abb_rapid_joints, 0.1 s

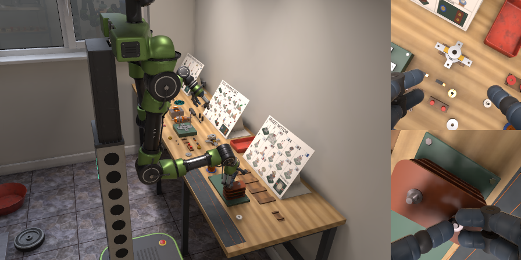R joints 1 -15 114 28 -64 138, 430 -161 86, 5 3 -100, -80 -60 -6, 2, tips 0 -10 129, 12 9 130, -12 9 130. L joints 31 0 131 47 -105 99, 476 366 284, 40 13 -91, 41 -91 6, 67, tips 0 42 145, 12 -42 146, -12 -41 147. Torso joints 699. Base. Camera -198 -1322 1074, 31 83 -47, 94 -34 3
T_ROB_R: MoveAbsJ [0.6,-15.5,113.6,28.3,-63.8,137.9], vmax, fine, tool0;
T_ROB_R: g_MoveTo 1.9;
T_ROB_R: Set_thumb [0.0,-10.4,129.3];
T_ROB_R: Set_index [11.5,8.7,130.5];
T_ROB_R: Set_middle [-11.5,8.7,130.4];
T_ROB_L: MoveAbsJ [31.1,0.5,131.3,47.2,-105.1,98.6], vmax, fine, tool0;
T_ROB_L: g_MoveTo 66.6;
T_ROB_L: Set_thumb [0.0,42.2,145.3];
T_ROB_L: Set_index [11.5,-41.7,146.4];
T_ROB_L: Set_middle [-11.5,-41.2,146.7];
Set_torso [699.1];
Set_base [0.0,0.0,0.0];

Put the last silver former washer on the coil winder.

T_ROB_R: g_MoveTo 5.8;
T_ROB_R: Set_thumb [0.0,-12.9,129.3];
T_ROB_R: Set_index [11.5,11.2,130.5];
T_ROB_R: Set_middle [-11.5,11.7,130.5];
T_ROB_L: g_MoveTo 66.4;
T_ROB_L: Set_thumb [0.0,42.4,145.3];
T_ROB_L: Set_index [11.5,-42.3,146.4];
T_ROB_L: Set_middle [-11.5,-41.5,146.8];
